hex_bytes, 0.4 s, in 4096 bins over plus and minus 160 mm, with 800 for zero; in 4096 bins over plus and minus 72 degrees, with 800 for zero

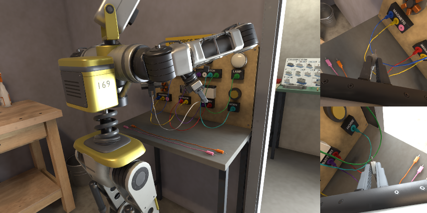R 203 261 930, 53 84 15, 14 8 -99, 13. L -60 269 1125, 0 82 57, 100 -5 6, 13. Base. Camera 461, -2 29 96, 100 5 0

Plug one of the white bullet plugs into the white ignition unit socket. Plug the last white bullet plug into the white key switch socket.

9DC4DA5239287E1692FFFA07B4E5456E17F3979FFF800800800
